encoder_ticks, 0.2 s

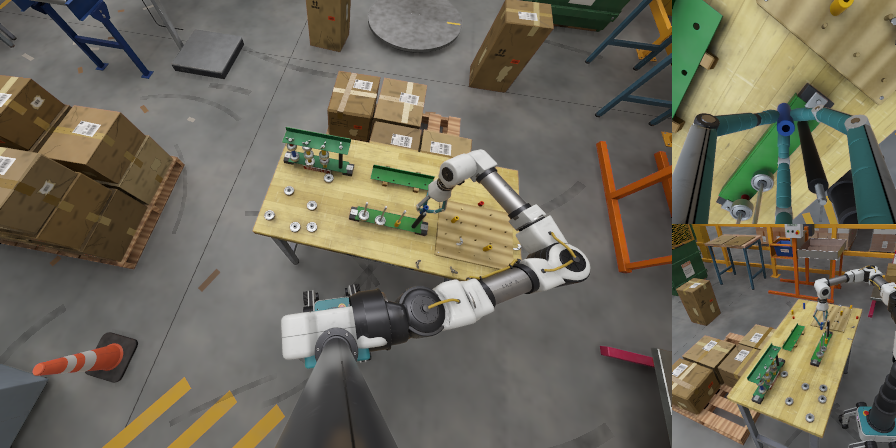R joints 84 85 -87 104 -92 86 34, 417 -441 116, 1 0 -100, -97 26 -1, 13, tips 0 -12 198, 13 7 199, -11 6 199. Torso joints 407. Base. Camera 41 -20 1046, 36 -4 -93, -13 -99 -1
3005,3017,1061,3233,1004,3030,2433,13,0,-12,198,13,7,199,-11,6,199,407,0,0,2048

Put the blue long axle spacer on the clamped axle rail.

3049,2964,1108,3275,1031,3121,2528,0,0,0,194,-5,-4,191,6,-4,192,407,0,0,2048
